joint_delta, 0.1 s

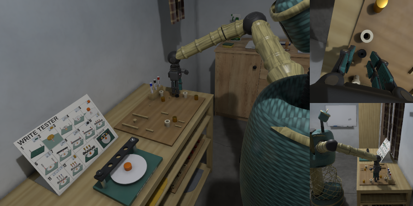R joints 132 57 27 91 -67 -66 10, 748 -550 71, 0 0 -100, -12 99 0, 44. Torso joints 541. Base. Camera 105 595 794, 51 -68 -53, -84 -52 -13

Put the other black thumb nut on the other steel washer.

R493499499500500510503500 B500500500
